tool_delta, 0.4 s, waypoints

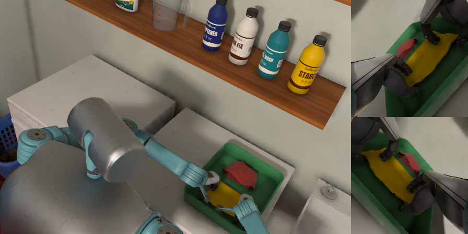R 393 1104 711, 3 100 5, 45 -6 89, 48, tips 15 15 124, 21 79 125, 4 79 125. L 279 1103 798, 4 100 4, -73 6 -68, 48, tips 15 -15 124, 21 -78 125, 4 -79 125. Base. Camera 1982, 9 67 74, 99 -14 0

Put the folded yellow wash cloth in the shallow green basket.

R503498450500500500500t500499500i500500500m500501500 L498503450t500502500i500499500m500499500 B500500500
